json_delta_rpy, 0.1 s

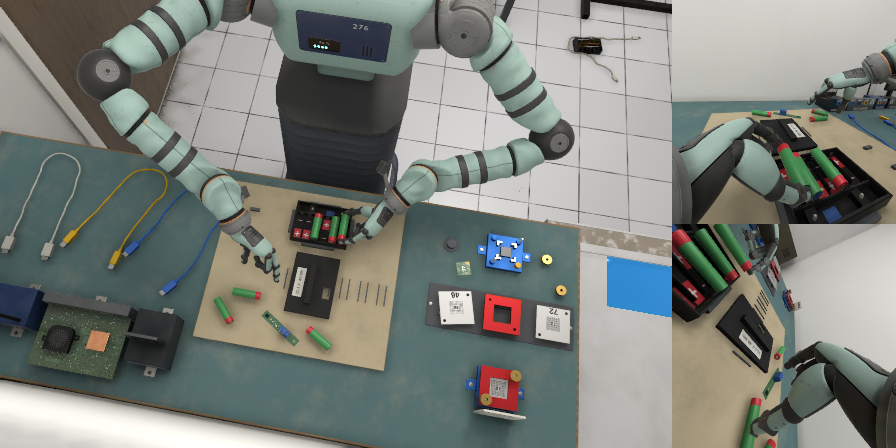R 536 -100 79, 44 -1 -90, 37 91 17, 51, tips 13 -4 105, 12 83 105, 5 36 62. L 400 65 57, 4 -79 -61, -100 0 -7, 39, tips 13 -4 105, 12 -74 105, 6 -38 53. Base. Camera 842 96 1200, -36 -4 -93, -17 99 2

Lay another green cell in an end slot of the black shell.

{"right": {"position": {"x": 5.1, "y": -3.1, "z": -0.4}, "rotation": {"roll": -2.0, "pitch": -2.5, "yaw": 2.1}, "grip": 0.64}, "left": {"grip": 0.29}}
